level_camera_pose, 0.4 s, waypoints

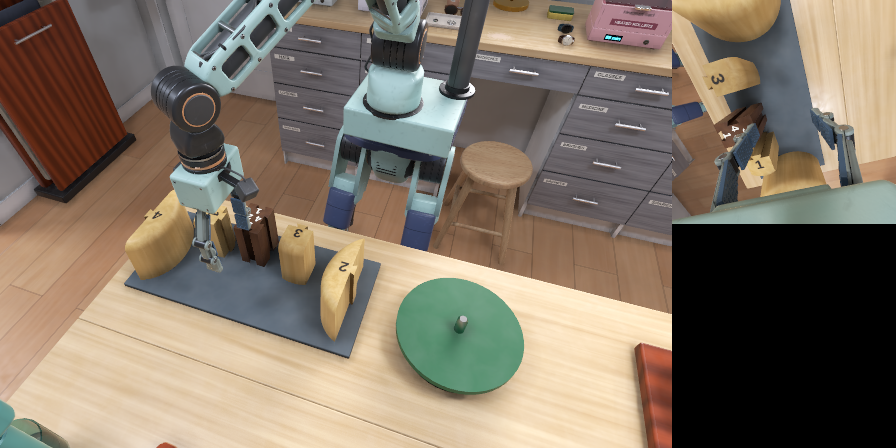R -192 566 476, 0 100 0, -34 0 -94, 90. Base. Camera 715, 0 74 67, 100 0 0
R452642369500600500466500406090 B500500500

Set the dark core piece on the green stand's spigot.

R459645394500600500466500406090
